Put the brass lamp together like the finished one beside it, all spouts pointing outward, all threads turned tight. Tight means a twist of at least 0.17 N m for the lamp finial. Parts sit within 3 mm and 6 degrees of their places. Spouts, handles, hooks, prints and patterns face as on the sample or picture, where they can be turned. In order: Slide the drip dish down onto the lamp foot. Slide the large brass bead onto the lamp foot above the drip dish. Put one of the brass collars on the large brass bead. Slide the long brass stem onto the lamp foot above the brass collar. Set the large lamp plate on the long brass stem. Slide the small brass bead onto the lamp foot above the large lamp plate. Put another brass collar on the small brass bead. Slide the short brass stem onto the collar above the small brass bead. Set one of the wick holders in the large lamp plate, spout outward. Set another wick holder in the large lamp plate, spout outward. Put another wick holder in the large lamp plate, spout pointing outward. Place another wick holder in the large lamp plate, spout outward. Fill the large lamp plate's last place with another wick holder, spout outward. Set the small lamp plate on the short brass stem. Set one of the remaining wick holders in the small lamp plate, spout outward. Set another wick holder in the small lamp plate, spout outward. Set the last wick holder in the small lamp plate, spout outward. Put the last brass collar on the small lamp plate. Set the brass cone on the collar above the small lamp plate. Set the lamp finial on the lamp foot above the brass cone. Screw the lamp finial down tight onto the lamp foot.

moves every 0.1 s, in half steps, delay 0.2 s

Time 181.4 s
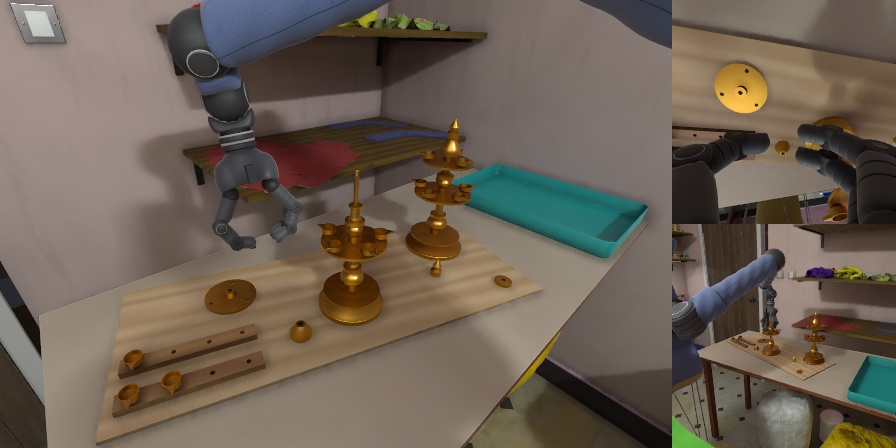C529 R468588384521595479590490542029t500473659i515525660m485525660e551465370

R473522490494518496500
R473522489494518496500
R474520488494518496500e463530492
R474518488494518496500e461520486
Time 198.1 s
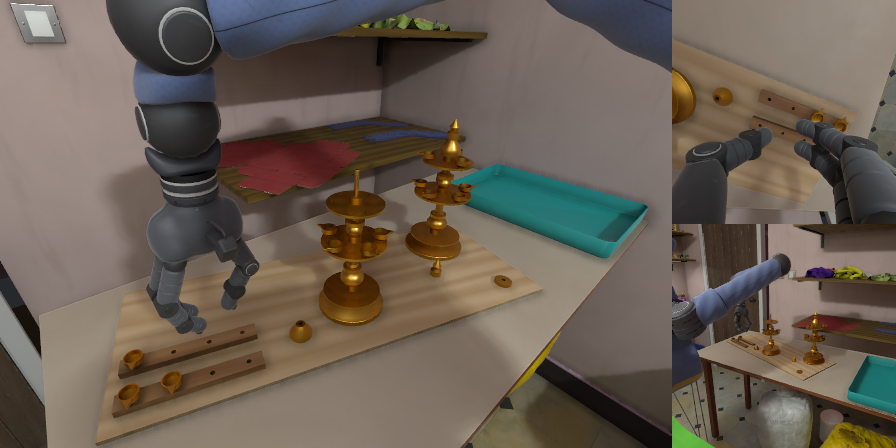C529 R457587339496600503420499440029t500474676i515525678m485525678e555468373

R465526472497526497500
R468526475497520497500
R472526476497512499500
R477526478500506500500
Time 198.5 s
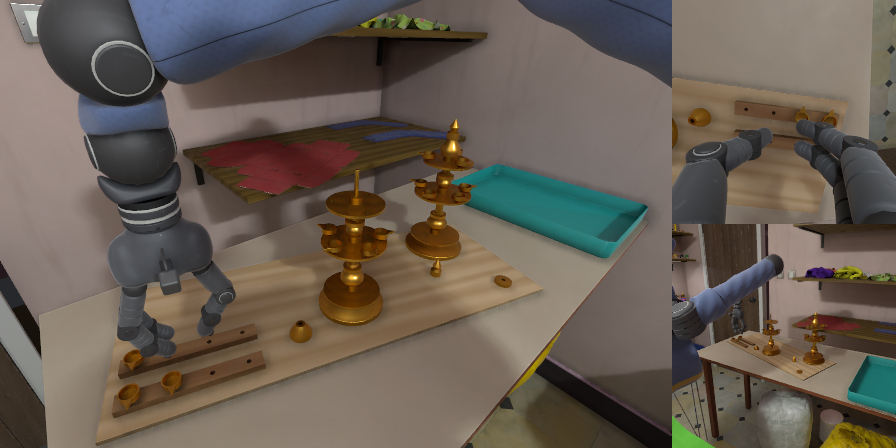C529 R449592333500600500409500458029t500474676i515525678m485525678e544473370

R482524485
R490524489
R495522491e492514501
R499512496
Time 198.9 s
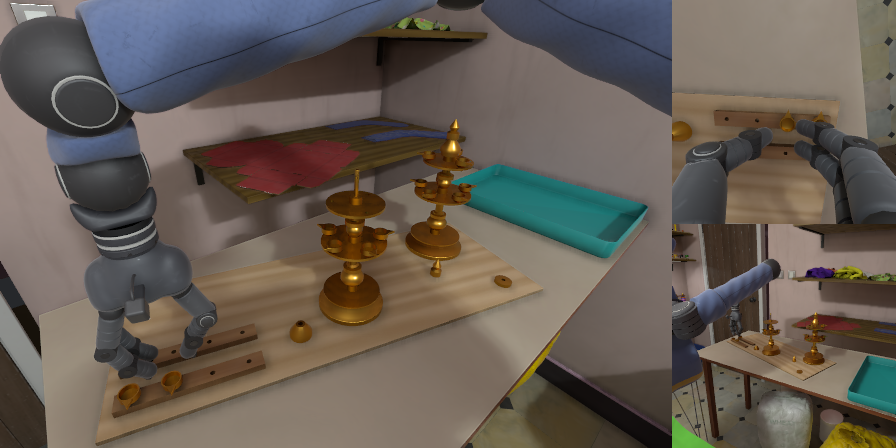C529 R445598330501600500408501462029t500474676i515525678m485525678e538478369

hold
hold
hold
R499518498
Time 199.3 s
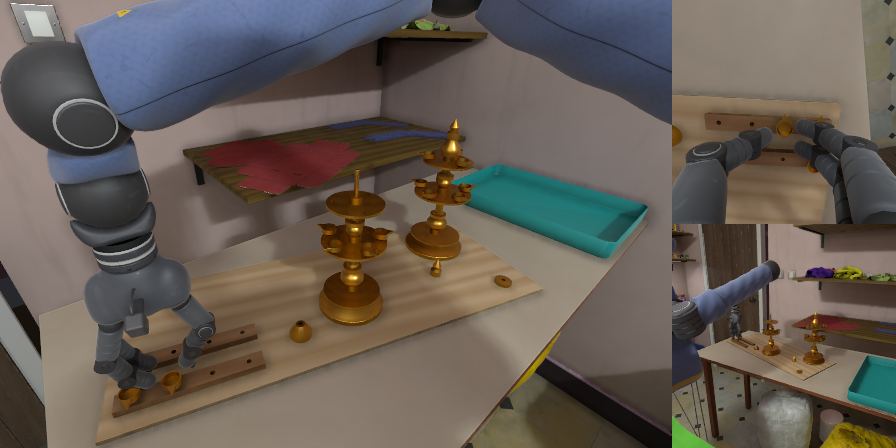C529 R444601329500600500408500462029t500474676i515525678m485525678e538479369

R499536498500498500500
R501536497
R501526497
R501512497
